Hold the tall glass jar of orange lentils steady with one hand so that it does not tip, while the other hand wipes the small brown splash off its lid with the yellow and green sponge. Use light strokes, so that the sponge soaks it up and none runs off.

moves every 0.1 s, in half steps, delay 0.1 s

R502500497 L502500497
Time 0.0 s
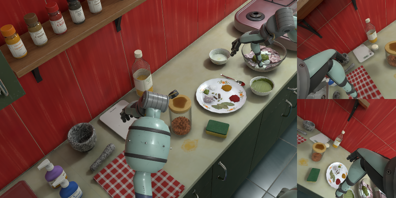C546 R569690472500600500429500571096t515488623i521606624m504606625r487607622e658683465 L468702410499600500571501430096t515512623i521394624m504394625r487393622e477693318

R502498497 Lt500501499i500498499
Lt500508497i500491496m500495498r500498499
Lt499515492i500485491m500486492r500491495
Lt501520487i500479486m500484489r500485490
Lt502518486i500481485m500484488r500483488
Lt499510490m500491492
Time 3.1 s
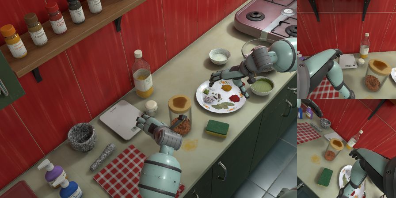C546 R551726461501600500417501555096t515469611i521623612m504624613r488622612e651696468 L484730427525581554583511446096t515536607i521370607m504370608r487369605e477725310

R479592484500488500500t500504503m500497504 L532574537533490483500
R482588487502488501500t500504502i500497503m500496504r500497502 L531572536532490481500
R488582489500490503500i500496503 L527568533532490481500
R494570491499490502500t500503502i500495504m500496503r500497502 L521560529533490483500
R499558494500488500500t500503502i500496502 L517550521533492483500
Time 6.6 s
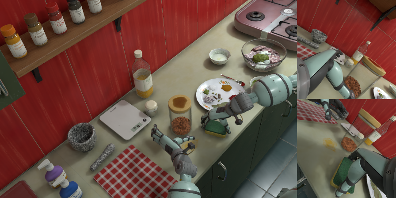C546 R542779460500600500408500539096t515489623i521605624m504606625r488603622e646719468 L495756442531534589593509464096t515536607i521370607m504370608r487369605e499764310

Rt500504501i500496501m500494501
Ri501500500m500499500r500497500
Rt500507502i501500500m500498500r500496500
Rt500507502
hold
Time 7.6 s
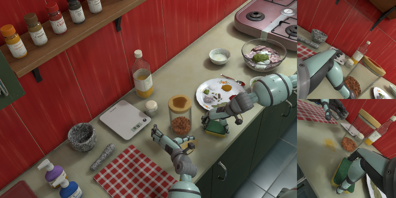C546 R542779460500600500408500539090t515494625i521598627m504601625r487597622e646718468 L495756442531534589593509464096t515536607i521370607m504370608r487369605e499764310

R501444498
R501424498
R500410497
R494400498
R491394498
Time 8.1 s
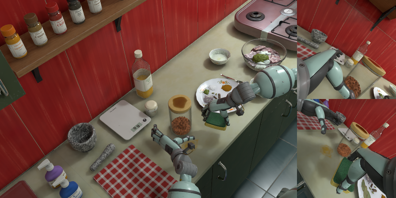C546 R541763460500600500408500540089t515495625i521598627m504601625r487597622e646712469 L495756442531534589593509464096t515536607i521370607m504370608r487369605e499764310

R487392500
R482394501
R472400504e444456498
R458406506e434454495 L503500500t500498501i500503502m500501501r500502502
R437422510 L504502508t500495505i500506505m500505505r500505505
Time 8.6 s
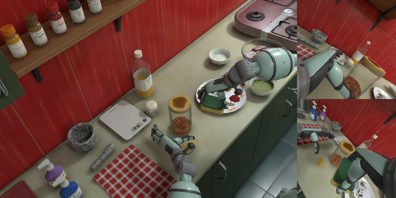C546 R536735461500600500408500539089t515495625i521598627m504601625r487597622e640700469 L495756442531534589593509464096t515536607i521370607m504370608r487369605e499764310

R420442512 L508506519t500494506i500507506m500506506r500507506
R411472515 L514512538t500491507m500506505
R411496515 L520518553t500497502i500505504m500505504r500506504
R422512513 L523520563t500498501i500505504m500505504r500505503
R434518510502500501500 L522522560i500504503
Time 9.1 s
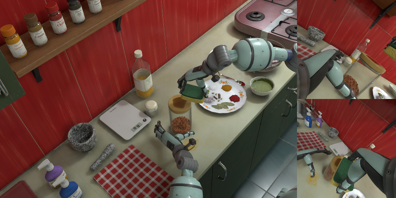C546 R515723465500600499408501539089t515496625i521599626m504601625r487597622e619692465 L497759450531534589593508464096t515528614i521378613m504377614r487377611e502766317

R450518507 L520518550t500499501e521494561
R462514504 L517514541t500498501
R476508502 L511508528t500498502
R486506499 L508504516t500502499m500501500
R496502499 L504500505t500499501m500501500
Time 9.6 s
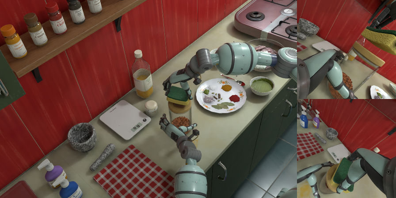C546 R502727467500600500408500539089t515496625i521599626m504601625r487597622e607694461 L501764463531534589593508464096t515526615i521381616m504380617r487380613e508767329

Lt500499500m500500499
Lm500499500
Lm500499500
L504498498
hold
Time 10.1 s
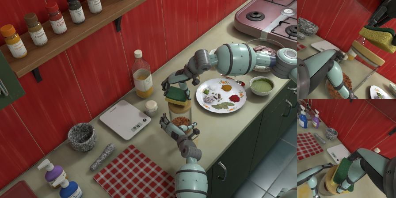C546 R501727467500600500408500539089t515496625i521599626m504601625r487597622e606694461 L501764464531534589593508464096t515525615i521381616m504380617r487380613e509767330

R502498497 Lt500497502i500504503m500504503r500502502
R502500497 Lt500495503i500506504m500505504r500504503
R504502498 Li500506504m500506504r500504503
R504506498 Li500507504m500506504r500505503
R502508497 L501498498i500506503m500506503r500504503
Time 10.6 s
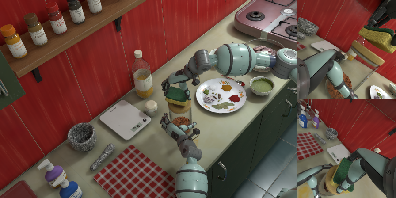C546 R501728468500600500408500539089t515496625i521599626m504601625r487597622e606694461 L502764464531534589593508464096t515521618i521386620m504385621r488384616e509767330

R502508497 Lt500499501i500506503m500506503r500504503
R502506497 Lt500498501i500506502m500506502r500505503
R502506497 Lt500497502i500504502m500505502r500506503
R502504497 L502498497t500496503m500505501r500506502
Lt500496503i500501501m500504500r500505501
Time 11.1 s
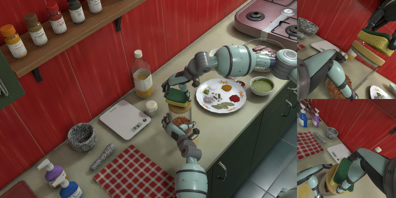C546 R501730468500600500408500539089t515496625i521599626m504601625r487597622e606695461 L501764464531534589593508464096t515518620i521395624m504394625r488391620e509767330

R504500498 Lt500494503i500498499m500505500r500504500
R502502497 Lt500493503m500505500r500506500
R502502497 Lt500493502m500505500r500506500
R502502497 Lt500499500m500505500r500506500
R502502497 Lm500501500r500502500
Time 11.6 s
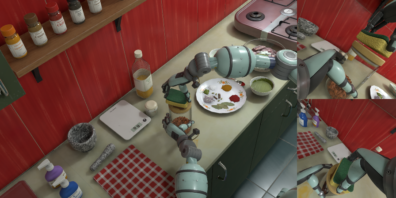C546 R501731468500600500408500539089t515496625i521599626m504601625r487597622e607696462 L501764464531534589593508464096t515511623i521393623m504400625r488400621e509767330

R502504497 Li500501500m500499500
Lm500499500
R504502498 Lt500496501i500504501m500503500r500501500
Lr500503500
R502502497
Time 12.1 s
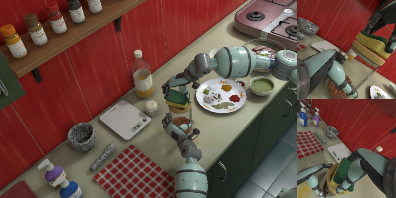C546 R501732468500600500408500539089t515496625i521599626m504601625r487597622e607696462 L501764464531534589593508464096t515511623i521394624m504400625r488402621e509767330

R502502497
R504502495 Li500500501
hold
hold
hold
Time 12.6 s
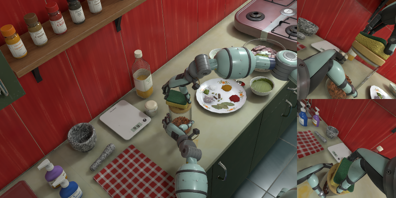C546 R501733468500600500408500539089t515495625i521599626m504601625r487597622e607697462 L501764464531534589593508464096t515511623i521395624m504401625r488404621e509767330

R501500496 Lt499495502i500503501m500503500
R499500492 Lt499493502i500504501m500504500
R492498487
R486498482 Lt500492502
R487498480 Lt500493502
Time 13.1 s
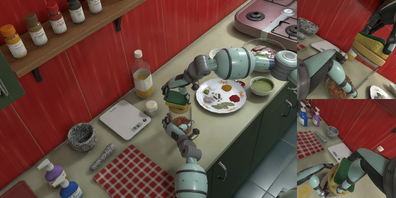C546 R500733467500600500408500539089t515495625i521599626m504601625r487597622e606697461 L501764464531534589593508464096t515510624i521397625m504401625r488404621e509767330

R497498480
R511498483
R522498487 Li500501501
R532498494
R533498503
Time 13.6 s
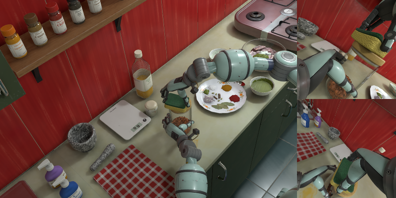C546 R500733463500600500408500539089t515495625i521599626m504601625r487597622e605696461 L501764464531534589593508464096t515510624i521397625m504401625r488404621e509767330

R530500510
R525500517
R516498522
R507498528
R495498526
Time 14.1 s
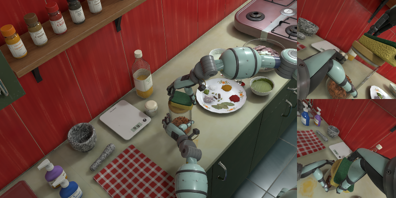C546 R506733466500600500408500539089t515495625i521599626m504601625r487597622e612697464 L501764464531534589593508464096t515510624i521396625m504401625r488404621e509767330

R486498525
R479498517
R476498512
R473498502
R472498494
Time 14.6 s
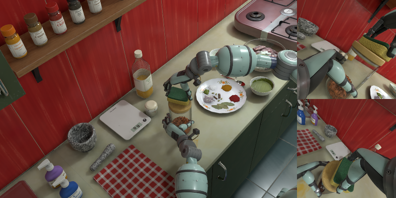C546 R502733473500600500408500539090t515495625i521599626m504601625r487597622e608697462 L501764464531534589593508464096t515510624i521396625m504401625r488404621e509767330

R475498483
R480498477
R490498470
R500498467
R509500469
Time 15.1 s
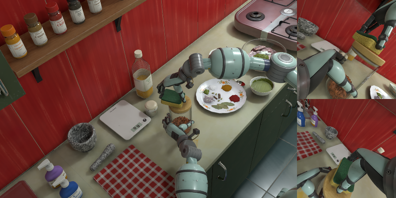C546 R495733469500600500408500539089t515495625i521599626m504601625r487597622e601697459 L501764464531534589593508464096t515510624i521396625m504401625r488404621e509767330

R517500471
R527498475
R533498483
R535498494
R533500503
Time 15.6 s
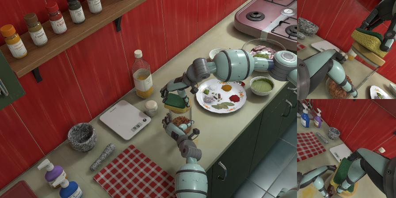C546 R500733463500600500408500539089t515495625i521599626m504601625r487597622e606696461 L501764464531534589593508464096t515510624i521396625m504401625r488404621e509767330

R530500510
R523496515
R513486515
R505474514 Lt499494501i500503501
R493456512
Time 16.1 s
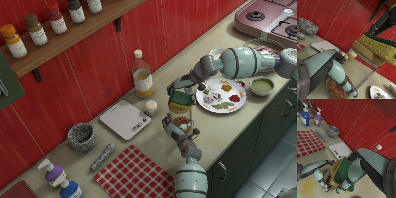C546 R506732466500600500408500539089t515495625i521599626m504601625r487597622e611696464 L501764464531534589593508465096t515510624i521396625m504401625r488404621e509767330

R485442513
R482444511
R487458508
R493476502
hold
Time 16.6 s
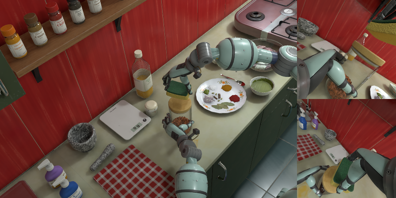C546 R502720470500600500408500539089t515495625i521599626m504601625r487597622e607691461 L501764464531534589593508464096t515510623i521396625m504401625r488404621e509767330

hold
hold
hold
R512498497 Lt500495502i500502501m500503501
R523498493 Lt500498500i500501500m500501500
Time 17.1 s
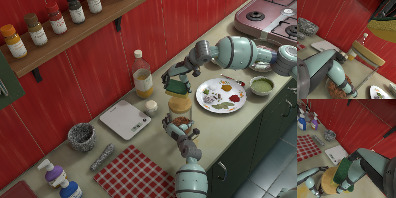C546 R502719470500600500408500539089t515495625i521599626m504601625r487597622e606690461 L501764464531534589593508464096t515510623i521396625m504401625r488404621e509767330

R542494487 Lt500500499i500499500m500499500r500499500
R561494483 Lt499500500
R583498480 Lt500500501m500498500r500498500
R598506474 Lt500500501i500498500m500498500r500498500
R601524474 L502496491t500502500i500496499m500496500r500496500
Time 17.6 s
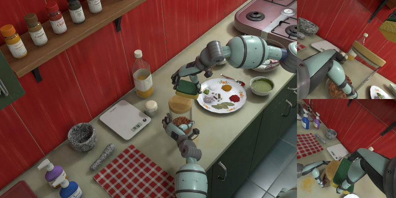C546 R514719467500600500408499539089t515496625i521599626m504601625r487597622e618691465 L501764464531534589593508464096t515513623i521395625m504401625r488403621e509767330

R594544476 L496492482t500505498i500493496m500492499r500492500
R579568479 L490486467t500506497i500491495m500489497r500486497
R562586482 L485478453t500507496i500488493m500488495r500485495
R544598486 L480470437t500509495i500487492m500488494r500487494
R530604490 L477462427t503509494i500485490m500489493r500490493e456476446
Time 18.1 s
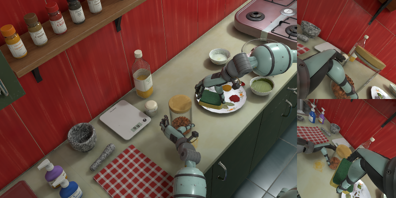C546 R536733461499600500408499539089t515496625i521599626m504601625r487597622e640699469 L499761458531534589593508465096t515519620i521389622m504389623r488389619e506767325

R520606493 L477456425t503509494i500491492m500490493r500491493
R513606492 L476452426t501506495i501492492m500494495r500493495
R509600494 L478450433t498503497i501498496r500495497
R507592498 L484452442i500499498
R504574498e487534498 L489462459
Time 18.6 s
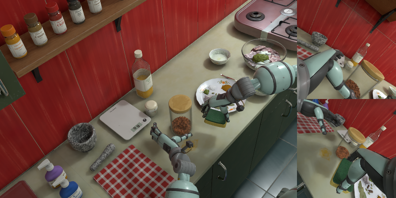C546 R541762460500600500408500539089t515496625i521599626m504601625r487597622e646711469 L493750439531534589593509465096t517530612i521375612m504376614r488376610e496761308

R502558497e484526498 L494476475
R502538497e486516499 L498488489
R502524497
R503516500
R502518497
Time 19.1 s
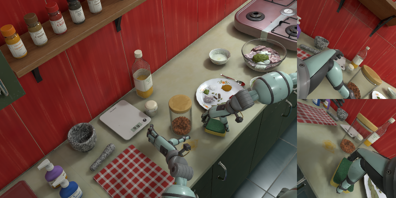C546 R542776460500600500408500539089t515496625i521599626m504601625r487597622e646717468 L491745433531534589593509464096t515530612i521376612m504376614r487375610e492757302

R502514497t500498500i500503499m500503500r500504499
R501506498t500491497i500509496m500508498r500511498
R501502498t500487495i500513495m500512497r500515497
Rt500488494i500512494
Ri500510494m500505498
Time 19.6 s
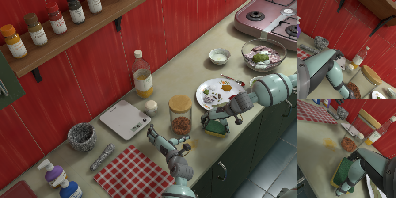C546 R542779460500600500408500539096t515488623i521604625m504608624r487607620e646718468 L491745433531534589593509464096t515530612i521376612m504376614r487375610e492758302

Rt500497498i500506496
R502496497t500498499m500502498r501502498 L502498497
R502490497m500502499
R504480498t500498499i500502499m500503499r500503498
R504462498m500502499
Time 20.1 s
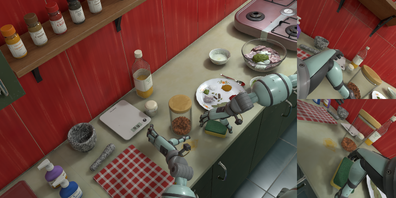C546 R542778460500600500408500539096t515480619i521613620m504614621r488614617e646718468 L491745433531534589593509464096t515530612i521376612m504376614r487375610e492757302

R507444498t500497499i500503498m500503498r500503498
R514424495t500498499
R522412494
R532412494t497498499i500502499m500502499r500502499
R540420493t497498499
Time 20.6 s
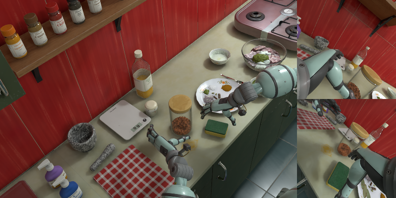C546 R544763459500600500408500539096t515477617i521616618m504617619r488618615e649711469 L490745433531534589593509464096t515530612i521376612m504376614r487375610e492757302

R538442493t499497498i500503498m500502498r500503498
R528464493
R514484495r500501499
R504494498t502499500
Rt501500500
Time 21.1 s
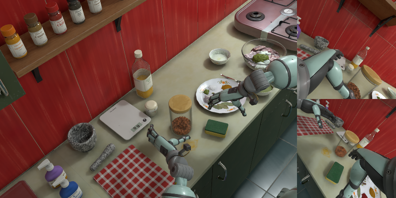C546 R552749458500600500408500539096t514474615i521619616m504620617r488621613e656706468 L491745433531534589593509464096t515530612i521376612m504376614r487375610e492757302

hold
hold
hold
hold
hold
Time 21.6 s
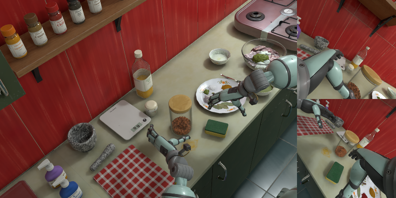C546 R552749458500600500408500539096t515474615i521620616m504620617r488620613e656706468 L491745433531534589593509464096t515530612i521376612m504376614r487375610e492757302

hold
hold
hold
hold
hold
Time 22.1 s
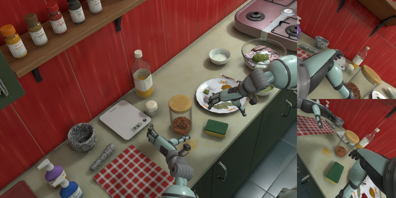C546 R551749458500600500408500539096t515474615i521620616m504620617r488620613e656706468 L491745433531534589593509464096t515530612i521376612m504376614r487375610e492757302

hold
hold
hold
hold
hold
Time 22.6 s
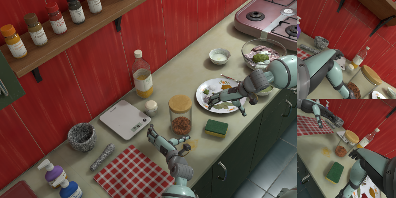C546 R551749458500600500408500539096t515474615i521620616m504620617r488620613e656706468 L491745433531534589593509464096t515530612i521376612m504376614r487375610e492757302

done
